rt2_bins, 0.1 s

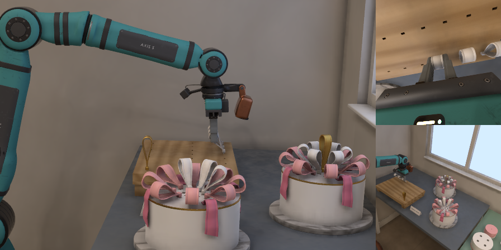R 711 -165 114, 6 -2 -100, 34 94 0, 21. Base. Camera 38 -1865 521, 32 93 -20, 95 -32 3

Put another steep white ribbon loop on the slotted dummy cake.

0 128 128 141 128 128 128 212 128 128 128
